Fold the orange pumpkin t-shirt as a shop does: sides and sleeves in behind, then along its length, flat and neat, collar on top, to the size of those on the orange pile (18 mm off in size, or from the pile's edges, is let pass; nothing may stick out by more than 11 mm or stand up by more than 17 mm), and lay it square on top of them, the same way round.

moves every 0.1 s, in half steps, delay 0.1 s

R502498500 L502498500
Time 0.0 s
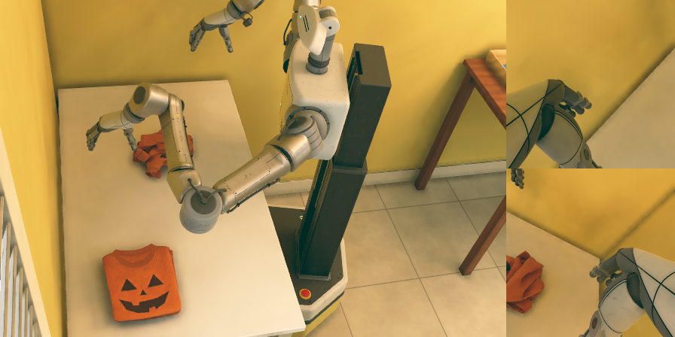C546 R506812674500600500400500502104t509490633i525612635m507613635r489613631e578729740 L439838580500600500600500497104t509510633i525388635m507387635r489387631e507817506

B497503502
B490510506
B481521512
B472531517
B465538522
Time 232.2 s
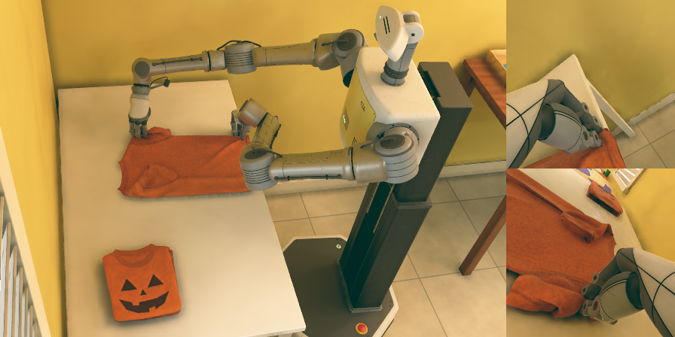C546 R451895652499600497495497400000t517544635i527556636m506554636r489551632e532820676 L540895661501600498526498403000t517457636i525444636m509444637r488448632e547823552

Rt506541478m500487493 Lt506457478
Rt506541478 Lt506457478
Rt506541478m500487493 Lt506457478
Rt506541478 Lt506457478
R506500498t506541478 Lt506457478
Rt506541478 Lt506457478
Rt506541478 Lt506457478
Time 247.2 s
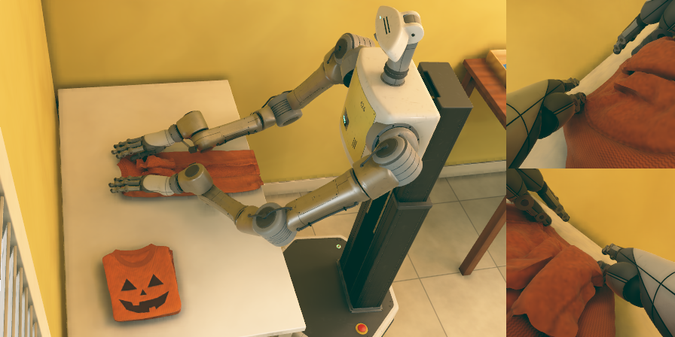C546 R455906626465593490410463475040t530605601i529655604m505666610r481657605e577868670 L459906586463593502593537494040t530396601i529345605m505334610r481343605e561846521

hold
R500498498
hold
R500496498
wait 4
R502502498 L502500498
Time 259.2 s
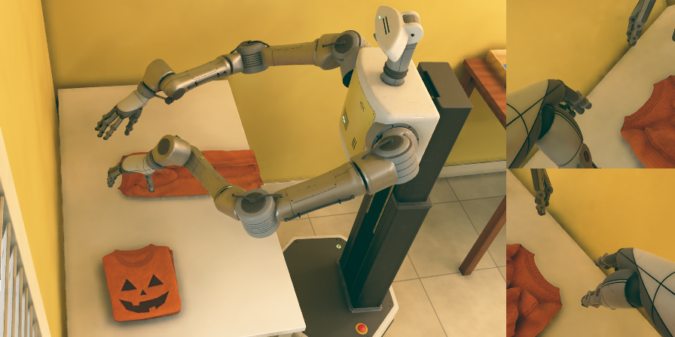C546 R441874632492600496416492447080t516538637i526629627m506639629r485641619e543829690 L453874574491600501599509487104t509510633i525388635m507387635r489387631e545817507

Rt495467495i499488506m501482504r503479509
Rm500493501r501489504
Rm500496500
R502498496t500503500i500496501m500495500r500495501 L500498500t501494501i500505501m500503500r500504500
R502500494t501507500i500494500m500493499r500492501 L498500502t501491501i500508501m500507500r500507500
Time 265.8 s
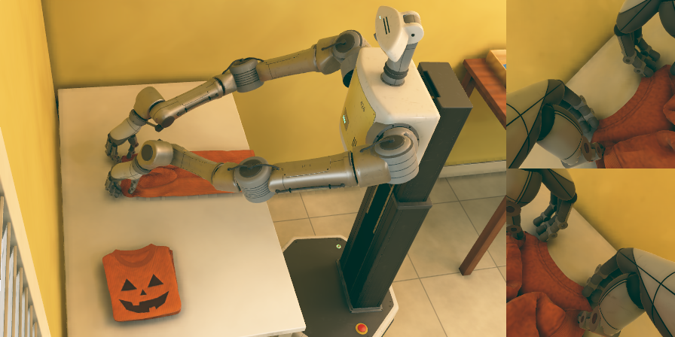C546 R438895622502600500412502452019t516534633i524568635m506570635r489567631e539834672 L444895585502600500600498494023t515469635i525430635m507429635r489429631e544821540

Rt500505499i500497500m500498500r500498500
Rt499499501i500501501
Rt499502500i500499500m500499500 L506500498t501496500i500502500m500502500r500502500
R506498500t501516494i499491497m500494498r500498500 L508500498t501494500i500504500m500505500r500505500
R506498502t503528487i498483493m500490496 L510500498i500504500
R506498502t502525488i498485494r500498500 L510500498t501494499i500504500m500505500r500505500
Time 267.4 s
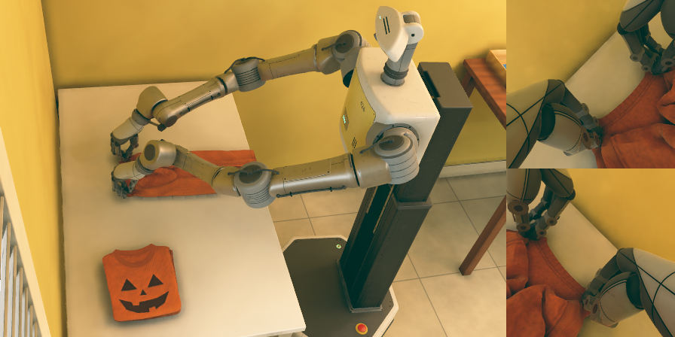C546 R440895623501600500412501452000t520554629i521562635m506553631r489556632e540835674 L446895585501600500600499494000t517457635i525445636m507445636r489447631e545822536

Rt502521489r500499500 Lt504467484i495517492m499510494
R502498498t502521488i502477490 Lt505461479i495521490m499512494
Rt502521488 Lt505464480
Rt502521488 Lt504467481
Rt502521488m500497499 Lt504466481
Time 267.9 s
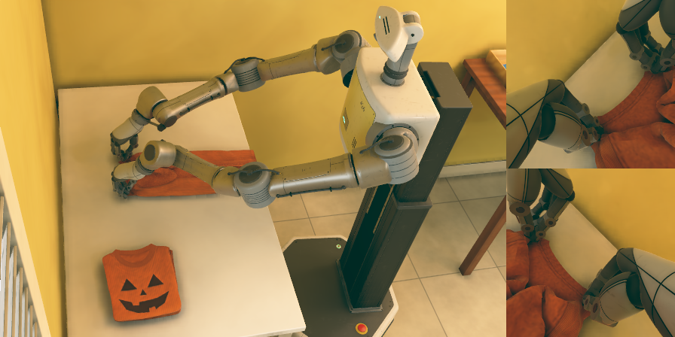C546 R440895623501600500412501452000t520554629i520562635m506553632r489555632e540835674 L446895585501600500600499494000t519449633i526444636m508451633r489449631e545823536

Rt502521488 Lt504466481i493524488
Rt502521488r500499500 Lt504466481
R504490500500500502500t502521488m500497498 L506490496500502502500t504466481
R508476500t502521488 L510478498500502504500t504466481i492523489
R510468500498500504500t497487505i505499500m501506503 L512468498500500504500t504466481
R508472500t498491505i505496500m501502504r500497500 L510472500t504466481
Rt498493505i503495500 L506486500500500502500t504466481m498507497
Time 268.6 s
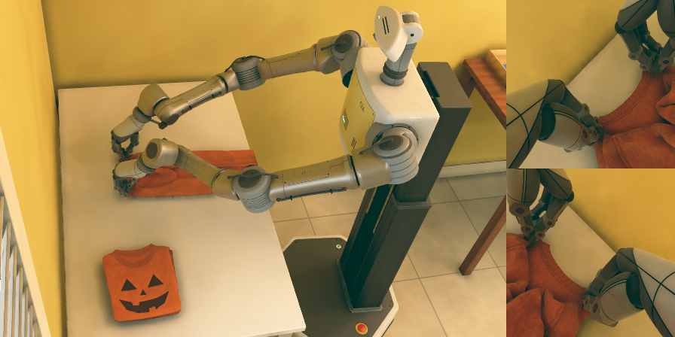C546 R441892623500600500412500452000t519553630i521562636m506553632r489554632e541835677 L447892585499600500600501494000t519449633i527444636m507451633r489449631e544822531

Rt499497503i500493500m500497502 Lt504466481
Rt500502501i500493499m500496500 Lt504466481m498507496
Rt501503500i500492498 Lt499506501i498501499m500493502r500496500
Rt502516494i498489496m499495497
Rt500500499i499498499m500502499r500504500
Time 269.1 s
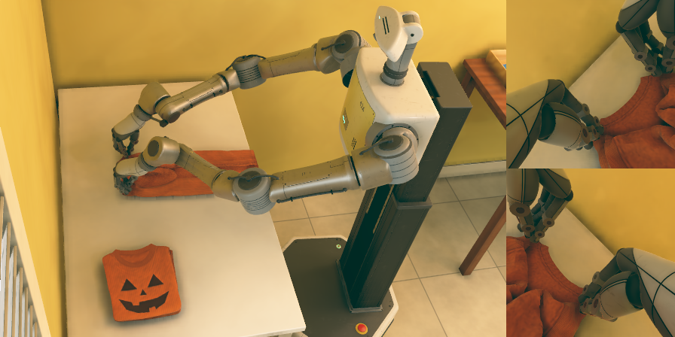C546 R441891623499600499412499452000t518546635i526556636m507552636r489551632e541835678 L447891585499600500600501494000t519448633i527443637m505455631r489448631e544822530

Lt502489495i497511496m501499500
Lt503486494i497512495
Rt500502500i499497499 Lt501493497i497508497m500498501
Rt500504499 Lt500501500i498504499m500496502
Lt500502500i498503499
Rt500502499 Li499504499
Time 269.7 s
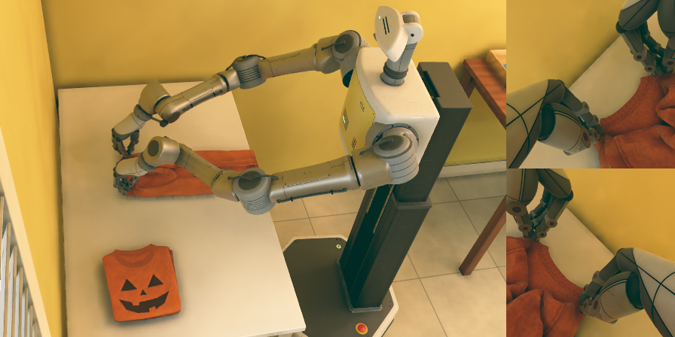C546 R441891623499600499412499452000t518546635i526557636m507555635r489555632e541835678 L447890585499600500600501494000t519450633i526442637m506450633r489445631e544822530

Lm500496502
Lt500501500
Rt500503500
Rt500503500 Li499503499
Rt500502499
Rt500500499i499498499 Lm500496502
hold
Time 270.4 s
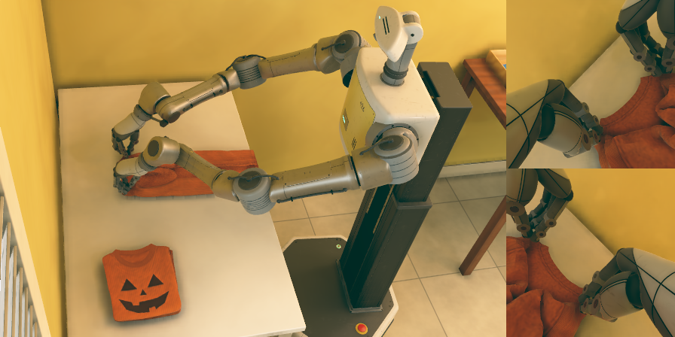C546 R441891623499600499412499452000t518546635i526557636m507555635r489555632e541835678 L447890585499600500600501494000t518451633i526442637m506450633r489445631e544822530

Rt500502499i499497499
Rt501504499i499496499m500499500 Li500502499
Lt500501499
Lm499496502
Rt500502499i500497499 Lt500502500
hold
Lm500498501
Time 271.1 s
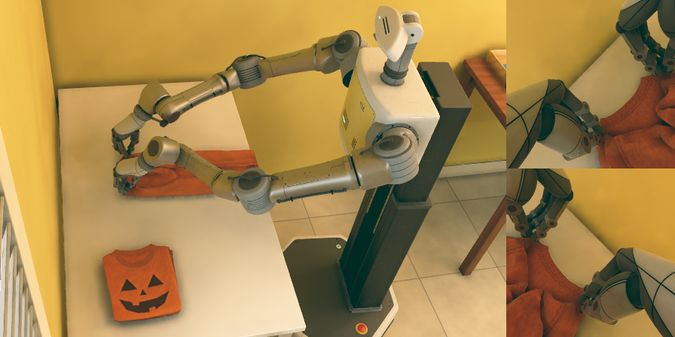C546 R441891623499600499412499452000t518546634i525556636m507554636r489555632e541835678 L447890585499600500600501494000t518453632i527443636m505446634r489445631e544822530

Rt501503499
Rt501504499m500500499 Lt500499500i499502500m501500500
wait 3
Lm500501500
hold
Lt500498500i499502499
hold
hold
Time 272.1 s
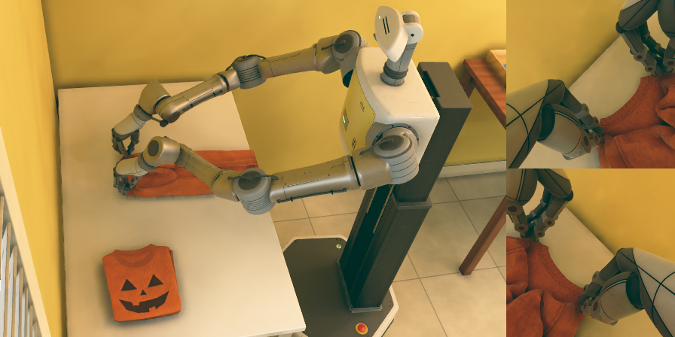C546 R441891623499600499412499452000t518546634i526556636m507554635r489555632e541835678 L447890585499600500600501494000t518454633i526444636m506446635r489445631e544822530

hold
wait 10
R502496498500502500500t500500499i499500499m500502500r499502500 L504496498500502500500t500501500i500500499m500498500r500498500
R502494498500506500500t498490501i501510501m500509501r499509500 L502494498500504500500t498511501i501489502m501491501r499490501
R500492498502510498500t496479501i500519501m501524503r500521500 L502492498500506498500t496523500i501480501m501477502r500478501
R500490498502510498500t496477500i500520500m500518500r500518500 L502490498500506496500t496524500i500481501m500482500r500482500
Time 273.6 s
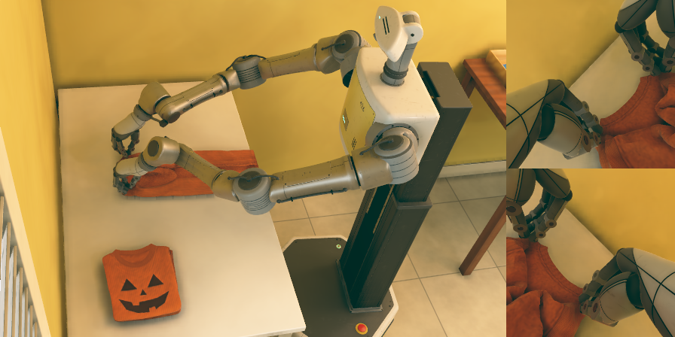C546 R441890623499600499411499454000t518544634i525558636m507557635r488558631e541835677 L447890585499600500600501492000t518456633i526441636m506443635r489442632e544822530

R498490498502510498500i499515499m499514499r501510499 L500490498500508496500i499486499m500487499r500490499
R500492498502510500500m499506499r500508500 L500492498500508498500t499507500i499493499m500493499r500493499
R500492498502508500500t500498500i499503499 L502494498i499497499
R502494498500506500500m500502500 L504494496500502500500
Rr500501500 L504494498500502498500
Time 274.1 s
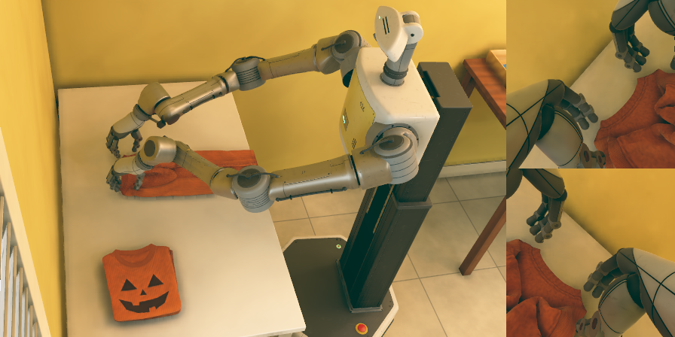C546 R440889623501600501408501462042t514521634i525580636m506579636r489579631e541835676 L447889585501600500599499486043t514479633i526420636m506421636r489421631e543820530

Lt500499500i499501499
hold
hold
hold
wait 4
R502502498502500498500 L502502498
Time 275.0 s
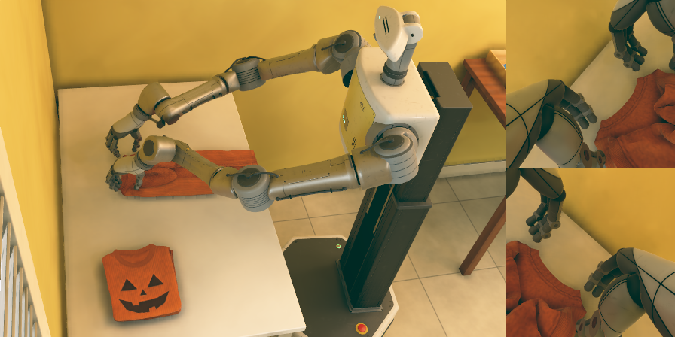C546 R440889623501600500407501463042t514522634i524580635m506580635r489580631e541835675 L447888585502600500599498485042t514479634i524421635m506420636r489419631e543819530

R502506498 L502508498
R502512498502500496500 L504514498500500498500
R502516498502502496500 L504518498500500496500
R502516496502502496500 L504516500
R502516498502500496500 L504514498500500498500
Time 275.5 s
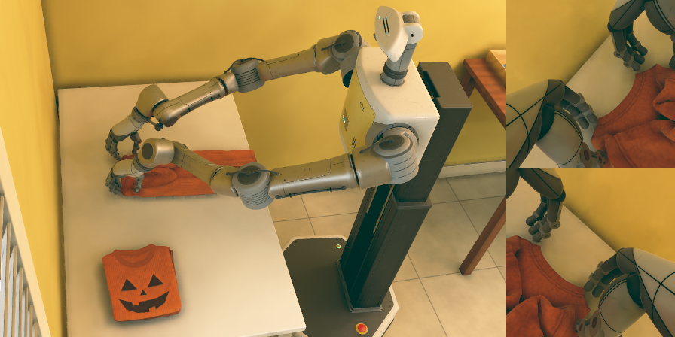C546 R440892623504600502407505464042t514522634i524580635m506580635r489580631e540835673 L447892585504600500599496485042t514479634i524421635m506420636r489419631e543820533

R502512498 L504512498500500498500
R502506498 L504508500500500498500
R504502498
hold
hold
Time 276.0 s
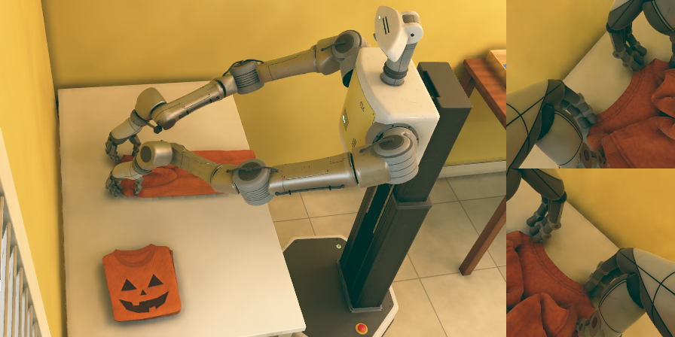C546 R440895622506600502407506463042t514522634i524580635m506580635r489580631e539835671 L446895585506600499599494485042t514479634i524421635m506420636r489419631e544821537

hold
R502500500 L504500498
R502504500 L506502498
L506502498
R504502500 Li501499501
R504504500
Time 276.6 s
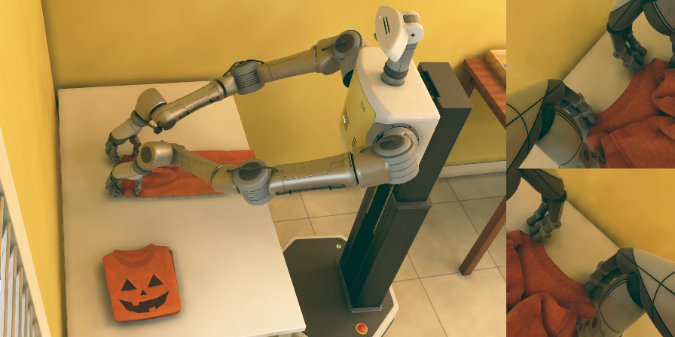C546 R440895622506600502407506463042t514522634i524580635m506580635r489580631e539836671 L446895585505600500599495485042t514479634i524421635m506420636r489419631e544821538

Ri501500501 L506504498
Li500498500
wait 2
R502506498502500498500 L506502498
hold
Ri500501500 Li501498501
hold
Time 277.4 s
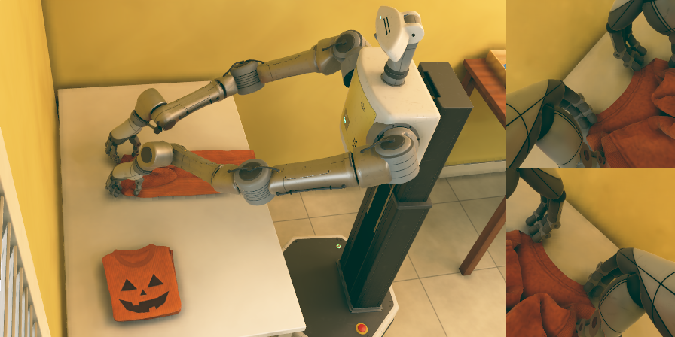C546 R440895622505600502407506464041t514522634i525579636m506580635r489580631e539835670 L447895585505600500599495485042t514479634i525421635m506420636r489419631e544821538

R506504500t501504500i500496500m500496500r500496500 L504502498500500500500t500498500i500502500m500504499r500503500
R506504500500500500500t501507500m500495500r500495500 L506504500500500502500t501494501i500505500m500506500r500507500
R504504500500500502500t501505500i500495500m500495500r500495500 Lt501491501i500505500r500510500
R504504500t501505500i500495500m500495500r500495500 L508502498t501495500i500505500m500505500r500505500
Rt501504500i500495500m500495500r500495500 L506502496500500500500t501496500i500505500m500505500r500504500
R504504500t501505500i500495500m500496500r500496500 Li500501500m500501500r500503500
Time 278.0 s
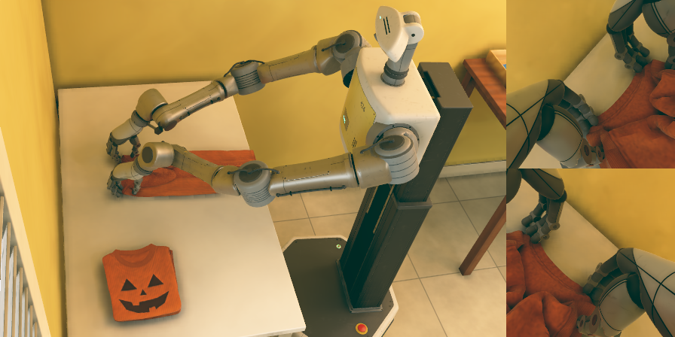C546 R440895622504600502407505464031t515527634i525574635m506574635r489574631e540836671 L447895585503600500599497485030t515472635i525426635m506426636r489428631e544822537

Rt501507498i499496499m500498499r500495500 L506504498t501485496i499507498m500503498r500504500
Rt502521494i499489497m500494498r500494500 L506504498t503471490i498515495m500508497r500504500
Rt503530489i498484495m500491497 Lt503469488i498517495m500509497
R502504498t502522492i499488496m500493498 Lt501482493i499511497
Rt500509497i499495499r500497500 Lt499492498i500507499m500503500r500502500
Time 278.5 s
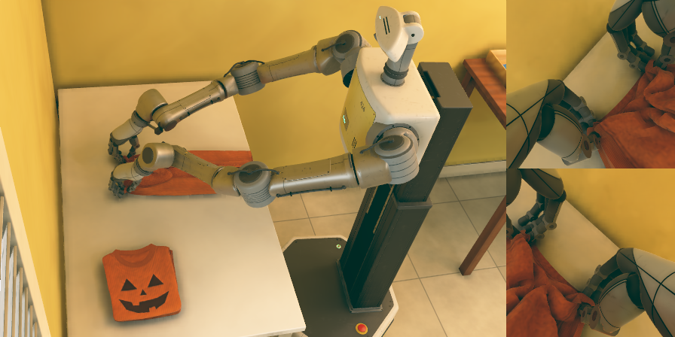C546 R440896623505600502407505464003t518545630i524562633m506566634r489566632e540836671 L447896585503600500599497485001t519452629i524436633m506435633r489433631e544822537

Rt499502500i500497500m500499500 Lt499498500i500504499m500501500r500503500
Rt498498501i500499500r500497500 Lt498501501i500503500m500501501r500503500
Rt498496502m500500501 L504502498t498503502i500502500r500503500
R504502500t498495502i500501501r500498500 Lt498505502i500500501
Rt498494502i500502501m500501501 Lt498505502r500502500
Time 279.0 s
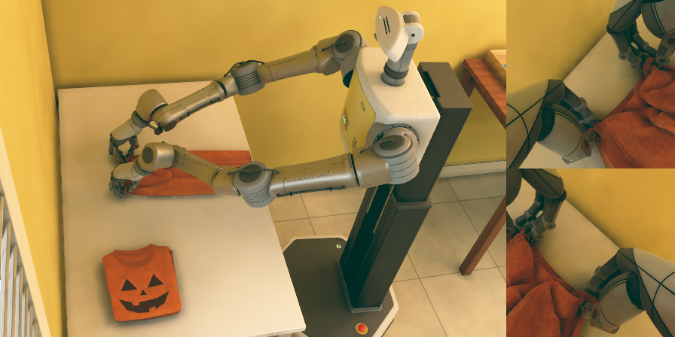C546 R440896622504600502407505464002t518545631i524562633m506563634r489562632e540836671 L447896585503600500599497485002t518454631i524437634m506435634r489437631e544822537

Lt499505502r500502500
Rt499495502r500499500
Ri501502501 Lt499503501i500498501
Rt499496501 Lm500500501r500501500
Rt499496501
Rt499496501i500502501 Lt499502501
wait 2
Li501499501m500501500r500501500
Rt499498501 Lt500499500
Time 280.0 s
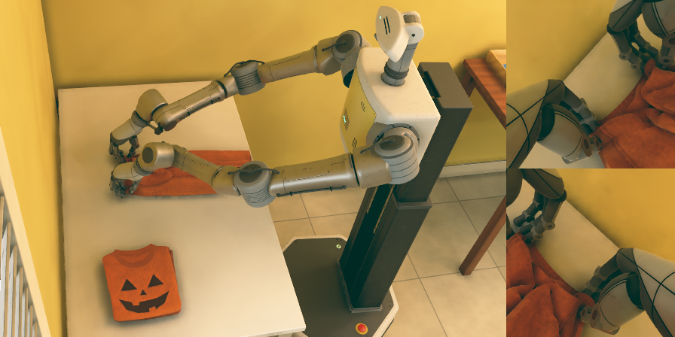C546 R440896622504600502407505464009t517539633i524563635m506564635r489560632e540836671 L447896585503600500599497485008t517461634i524437635m506436635r489441631e544822537

Rt500508498i500496499m500497500 Lt501489496i500505498m500504498
R502502500t502521492i499489496m500493498 Lt502476490i498512495m500508496r500501500
Rt504532484i498482492m500489495r500499500 L504502498t504467483i497519492m499511495
R502500498t503528486i497484493r500498500 Lt503470485
Rt503526487i497484493m499493497 Lt503471485
Rt502525487m499493497 Lt503470484r500501500
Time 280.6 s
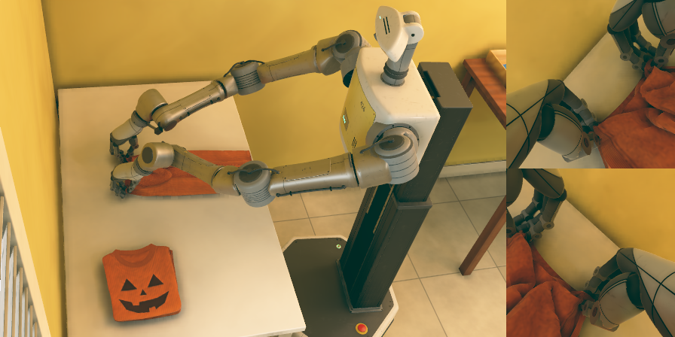C546 R440896623505600502407505464000t518547631i524560634m507559633r489559632e540836671 L446896585503600500599497485000t518455632i524439634m506440634r489442631e544822537

Rt503526486i498482492m499492497r500498500 L506502496t503470484i498518492m500509496
Rt503526486m500492497 Lt503470484r500501500
R502502498t503526486 Lt503470484i497519492r500501500
Rt503526487m500492497r500499500 Lt503470484m500510496
R504500498t503526486i494483493m500491496r500499500 Lt503470484
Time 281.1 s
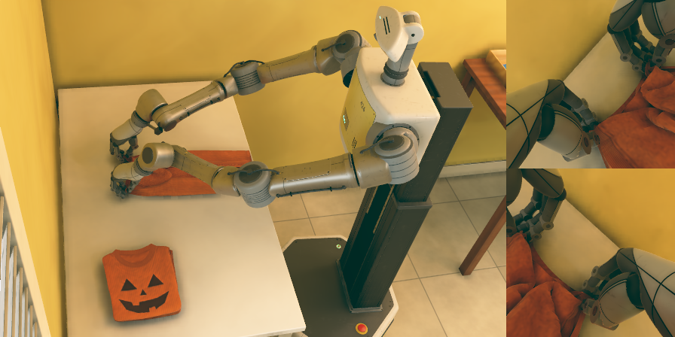C546 R440896623504600502407505464000t519549631i528559634m506559634r489557632e540836671 L447896585503600500599497485000t518454632i525439635m506440634r489443631e544822536

Rt503526486 Lt503470484r500501500
Rt503526486i494482492r500499500 L504502496t504469484i498520491
Rt503527486i495481492r500499500 Lt504469484
R502502500t503527486m499491496 Lt504469484
Rt503527486i498479491 Lt503470484m500510495r500501500
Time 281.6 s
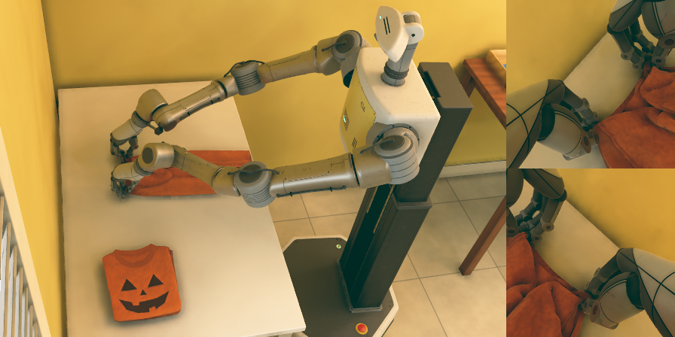C546 R440896622504600502407505464000t518549631i523561635m507558634r489555632e540836671 L447896585503600500599497485000t518452632i528440635m506441635r489444631e544822536

Rt503527485m499491496r500499500 Lt503470484m500511495
R502502502500500500500t503528485i500478490m500491496 L504500500t503470484
R504496502t503528485 L506494500t503470484
R504488500498498502500t503528485 L508488498500500502500t503470484r500501500
R506478500498496504500t503528485i500477490 L508478498500498504500t503470484
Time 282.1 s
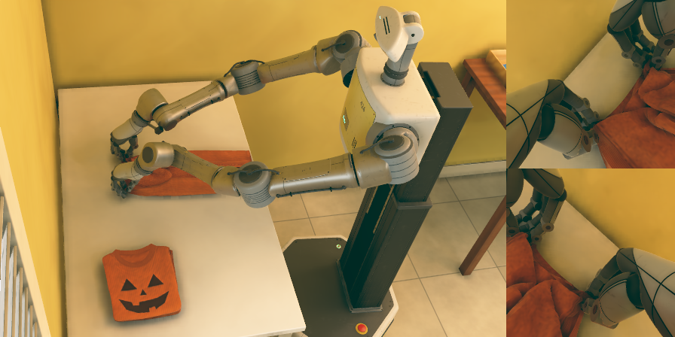C546 R440895623504600502407505463000t518549632i521562635m506557634r489554632e540836672 L447895585503600500599497485000t518452632i529440635m506441635r489445631e544822536

R508470500498496506500t503528485 L508472498500498506500t503471484
R510468500496496506500t503528485 L510468500500498506500t503471484
R510470502496496506500t503528485m499491496r500499500 L510468500500498504500t503471484
R508472500t503529485m499490496 L508470500500498504500t503471484
R504474500498498504500t503529485i493481491 L508474498500498504500t503471484
